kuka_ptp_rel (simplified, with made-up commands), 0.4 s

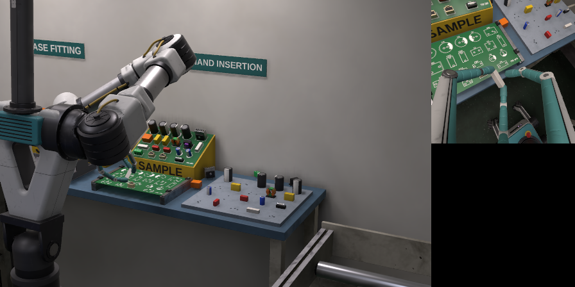R joints 118 1 -112 129 84 -98 -88, 472 17 901, 48 -41 -77, -79 -58 -19, 31, tips 0 -27 199, 9 5 195, -23 15 200. Torso joints 271. Base. Camera -1131 -1103 1604, 85 43 -30, 46 -89 0

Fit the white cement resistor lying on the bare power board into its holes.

PTP_REL {A1 -1.39, A2 4.82, A3 1.84, A4 -6.93, A5 6.29, A6 0.04, A7 21.41}
GRIP(19.3)
SET_thumb({thumb_x 0.0, thumb_y -4.1, thumb_z 1.1})
SET_index({index_x 7.7, index_y 4.5, index_z 3.2})
SET_middle({middle_x -8.0, middle_y 5.0, middle_z 2.9})
